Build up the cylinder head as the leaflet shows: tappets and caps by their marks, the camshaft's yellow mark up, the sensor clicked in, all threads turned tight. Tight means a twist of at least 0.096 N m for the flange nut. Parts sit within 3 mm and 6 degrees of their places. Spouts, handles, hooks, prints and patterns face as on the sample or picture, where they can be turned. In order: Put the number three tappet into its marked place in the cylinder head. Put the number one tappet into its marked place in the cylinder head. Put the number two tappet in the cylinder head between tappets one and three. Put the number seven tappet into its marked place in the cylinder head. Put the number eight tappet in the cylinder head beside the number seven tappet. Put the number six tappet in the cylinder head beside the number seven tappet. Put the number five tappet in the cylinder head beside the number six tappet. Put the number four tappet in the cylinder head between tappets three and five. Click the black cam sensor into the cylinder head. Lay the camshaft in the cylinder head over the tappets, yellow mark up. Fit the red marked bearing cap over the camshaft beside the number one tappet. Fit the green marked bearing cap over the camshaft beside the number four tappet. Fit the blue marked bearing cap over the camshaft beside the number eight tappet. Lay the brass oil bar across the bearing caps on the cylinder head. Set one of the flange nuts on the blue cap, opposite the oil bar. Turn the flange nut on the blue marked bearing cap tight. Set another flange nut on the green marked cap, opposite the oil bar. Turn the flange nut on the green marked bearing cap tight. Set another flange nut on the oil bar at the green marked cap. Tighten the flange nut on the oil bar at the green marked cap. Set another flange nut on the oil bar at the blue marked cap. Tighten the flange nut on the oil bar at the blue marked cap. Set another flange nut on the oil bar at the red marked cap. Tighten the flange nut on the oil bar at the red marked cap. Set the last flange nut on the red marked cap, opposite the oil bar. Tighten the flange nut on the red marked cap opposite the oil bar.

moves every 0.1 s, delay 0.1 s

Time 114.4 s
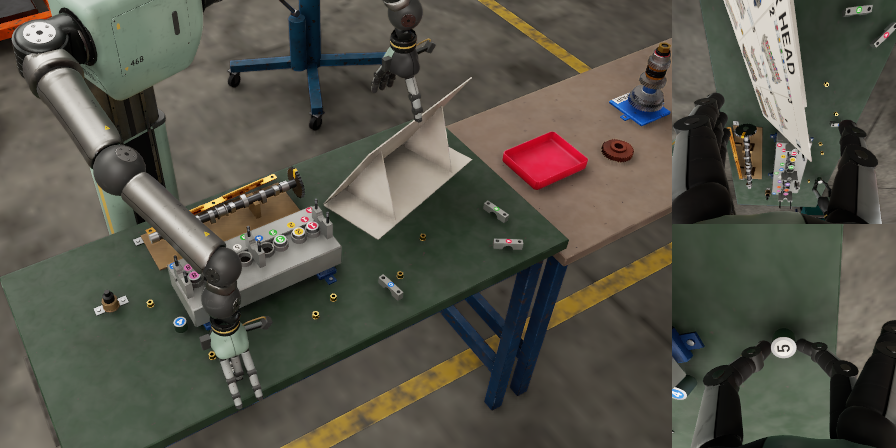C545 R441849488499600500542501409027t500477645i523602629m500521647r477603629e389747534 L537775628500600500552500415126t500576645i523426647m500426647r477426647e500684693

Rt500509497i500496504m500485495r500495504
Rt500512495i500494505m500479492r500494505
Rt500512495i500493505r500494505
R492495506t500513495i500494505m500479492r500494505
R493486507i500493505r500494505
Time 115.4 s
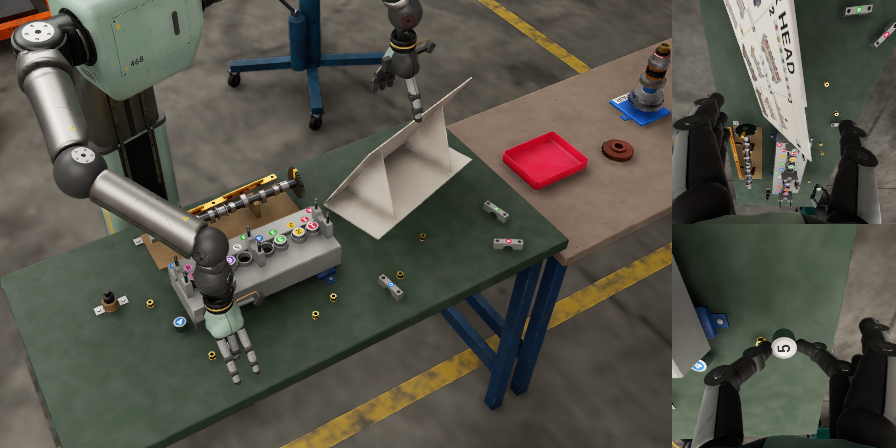C545 R438838494500600499559499419024t500478645i523586641m500520647r477588640e374739524 L537775628500600500552500415126t500576645i523426647m500426647r477426647e500684693

R486475530500455500500i500494503r500496502e489476494
R486478529500453500500i500495502r500495502
R487480527500453500500
R487481526500453501500t500513496r500495502
R488481526499452501500r500496502
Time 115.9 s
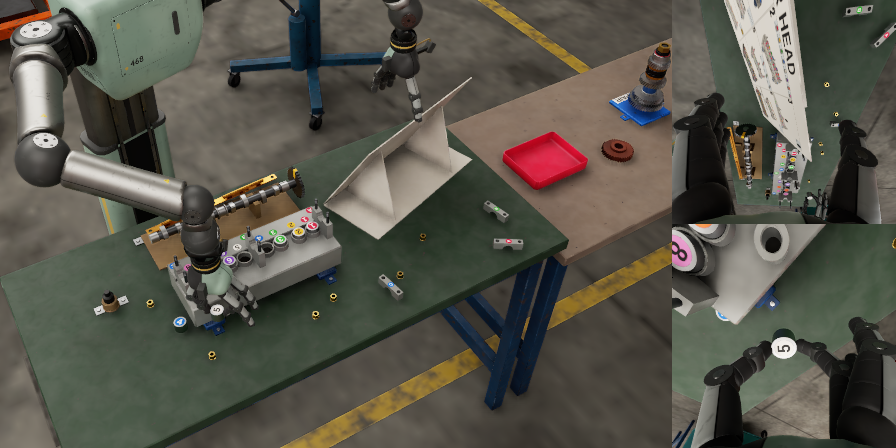C545 R432825510501600499600499492024t500478645i523578645m500520647r477581643e362726518 L537775628500600500552500415126t500576645i523426647m500426647r477426647e500684693

R490482526500451500500e505482502
R491484526500452500500e508482503
R493484527500452500500
R494485529500452500500
R498487530499452500500
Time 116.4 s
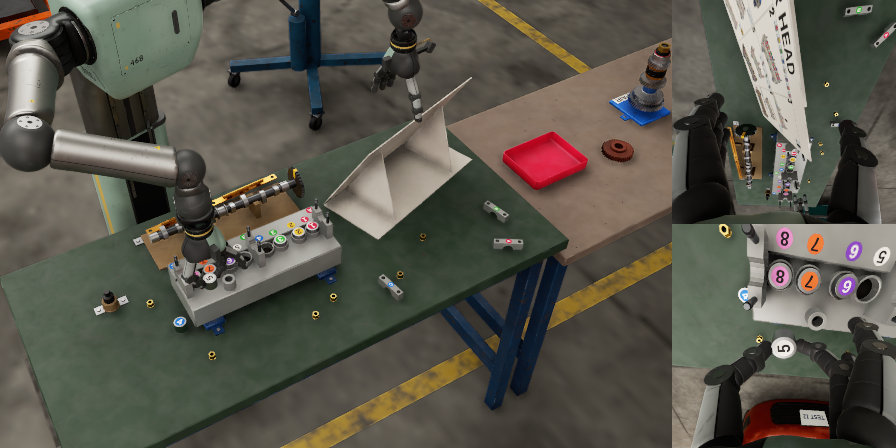C545 R428816524501600499567500574024t500478645i523578645m500520647r477578645e357716517 L537775628500600500552500415126t500576645i523426647m500426647r477426647e500684693

R502489531499452501500e524487508
R508493533500452501500e532488511
R516499533500453500500e538493513
R521505531500457500500e542497515
R522509528500463500500e543501517
